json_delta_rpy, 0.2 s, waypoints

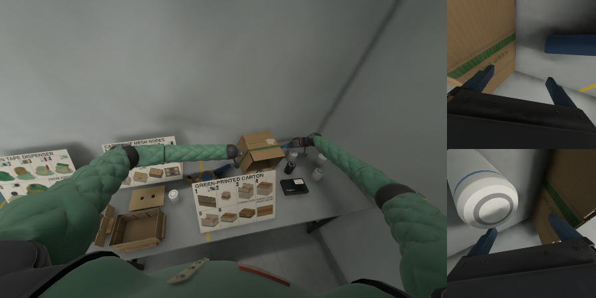R 937 -380 865, 29 65 -71, -52 73 45, 108. L 813 -2 882, 57 -7 -81, -15 97 -19, 108. Base. Camera 147 3 1674, 67 6 -74, 9 -100 0

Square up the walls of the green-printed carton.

{"right": {"position": {"x": -0.9, "y": 12.9, "z": -0.1}, "rotation": {"roll": 0.6, "pitch": 0.1, "yaw": 1.5}}, "left": {"position": {"x": -2.1, "y": -13.4, "z": 0.7}, "rotation": {"roll": 0.5, "pitch": 0.1, "yaw": 1.5}}}
